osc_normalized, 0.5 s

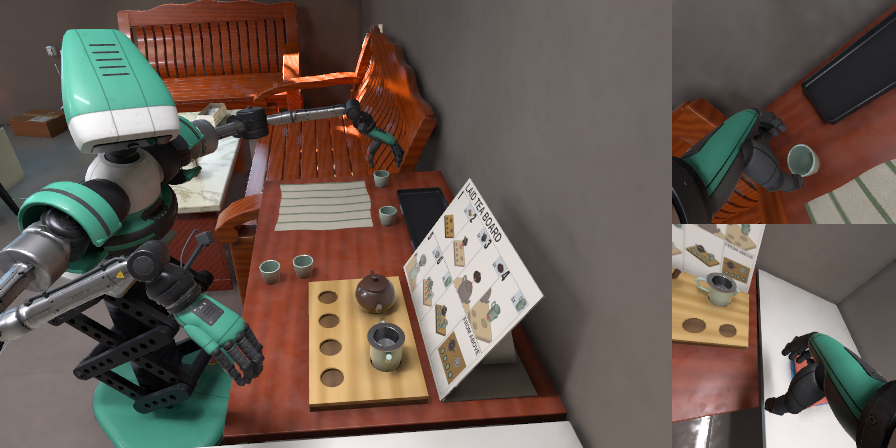R 513 -380 183, 0 5 -100, 97 -22 -1, 74, tips 15 2 125, 21 91 126, 4 91 125, -12 92 121, -27 93 108. L 626 599 82, 0 0 -100, -96 -29 0, 74, tips 15 -2 124, 21 -91 125, 3 -91 125, -12 -92 122, -27 -91 108. Base. Camera 833 -862 803, -22 81 -55, 97 23 -4

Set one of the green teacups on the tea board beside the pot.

[0.000, 0.000, 0.000, 0.000, 0.000, 0.000, -0.53, 0.000, 0.000, 0.000, 0.000, 0.000, 0.000, 0.000, 0.000, 0.000, 0.000, 0.000, 0.000, 0.000, 0.000, 0.000, -0.033, -0.026, -0.065, 0.000, 0.000, 0.000, -0.54, 0.000, 0.000, 0.000, 0.000, 0.000, 0.000, 0.000, 0.000, 0.000, 0.000, 0.000, 0.000, 0.000, 0.000, 0.000, 0.000, 0.000, 0.000]
